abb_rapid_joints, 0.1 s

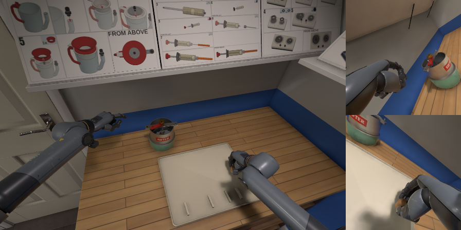R joints -25 39 -4 112 15 -47 35, 436 -432 63, 1 1 -100, 96 -28 1, 17, tips 17 30 123, 25 64 125, 6 63 125, -13 41 58. L joints 46 38 -52 81 66 -23 -8, 731 48 206, 31 -31 -90, -62 65 -44, 0, tips 35 -77 94, 30 -110 121, 6 -40 65, -13 -37 60. Torso joints 840. Base. Camera 148 -28 745, 71 -25 -66, -33 -94 0
T_ROB_R: MoveAbsJ [-25.4,39.3,-3.6,112.2,15.3,-47.5,34.5], vmax, fine, tool0;
T_ROB_R: g_MoveTo 17.0;
T_ROB_R: Set_thumb [16.6,29.8,123.0];
T_ROB_R: Set_index [25.0,63.7,124.6];
T_ROB_R: Set_middle [5.6,62.9,124.6];
T_ROB_R: Set_ring [-13.4,41.4,57.9];
T_ROB_L: MoveAbsJ [46.0,38.5,-51.6,81.0,66.0,-23.4,-8.1], vmax, fine, tool0;
T_ROB_L: g_MoveTo 0.0;
T_ROB_L: Set_thumb [35.0,-77.1,94.1];
T_ROB_L: Set_index [29.5,-110.2,120.6];
T_ROB_L: Set_middle [5.6,-40.4,64.5];
T_ROB_L: Set_ring [-13.0,-37.3,59.5];
Set_torso [840.5];
Set_base [0.0,0.0,0.0];

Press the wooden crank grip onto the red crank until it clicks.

T_ROB_R: MoveAbsJ [-21.8,40.3,-4.7,115.4,15.9,-53.2,35.2], vmax, fine, tool0;
T_ROB_R: g_MoveTo 2.3;
T_ROB_R: Set_thumb [18.6,48.3,116.9];
T_ROB_R: Set_index [24.0,53.8,121.6];
T_ROB_R: Set_middle [5.6,52.9,120.6];
T_ROB_R: Set_ring [-13.4,42.2,56.2];
T_ROB_L: MoveAbsJ [46.1,38.4,-51.7,80.7,66.3,-23.3,-8.3], vmax, fine, tool0;
T_ROB_L: Set_thumb [35.3,-77.3,94.5];
T_ROB_L: Set_index [29.2,-110.3,120.5];
T_ROB_L: Set_middle [5.6,-40.2,64.6];
T_ROB_L: Set_ring [-12.8,-37.5,59.8];
